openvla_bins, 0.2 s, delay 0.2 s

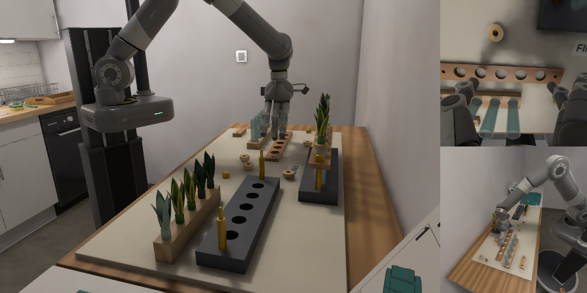R 214 -65 1124, 5 96 29, -34 29 -90, 143, tips 0 -85 175, 30 123 159, 0 82 178, -30 124 157. Camera 380, -5 -95 -30

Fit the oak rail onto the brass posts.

128 133 130 128 129 129 241 128 128 128 128 128 128 128 128 128 128 128 128
